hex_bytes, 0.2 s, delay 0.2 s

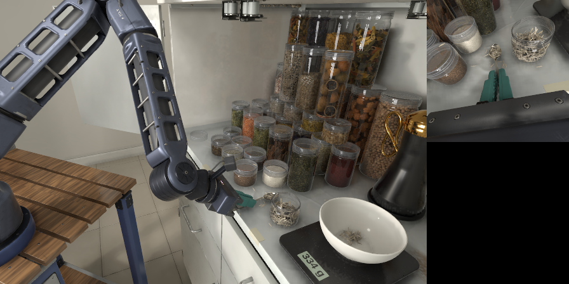R 89 437 514, 77 54 33, 39 0 -92, 6. Camera 453, 0 46 89, 100 0 0

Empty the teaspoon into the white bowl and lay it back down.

8C082377D7FB82A7F9FFF
